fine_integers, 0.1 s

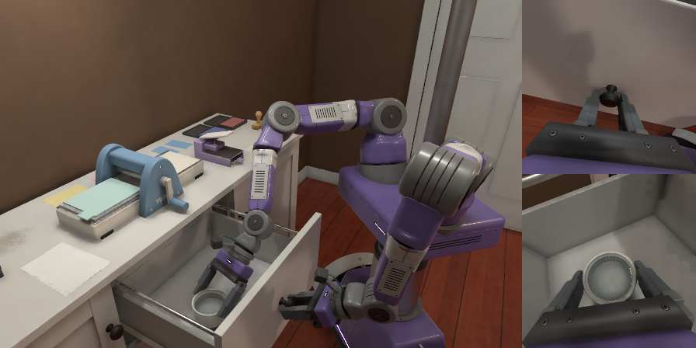R 609 110 624, 65 37 -67, 50 -87 1, 88. L 433 203 656, 65 -57 -50, -66 -75 1, 35. Camera 660 825 1352, -22 -86 -47, -97 25 0
60943,10962,62399,-26031,-6976,-11649,8808,43299,20335,65567,22959,-8555,13212,3467

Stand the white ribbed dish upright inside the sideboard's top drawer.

60957,10953,62096,-26027,-6968,-11666,7812,43350,20473,65559,23083,-8399,13308,18
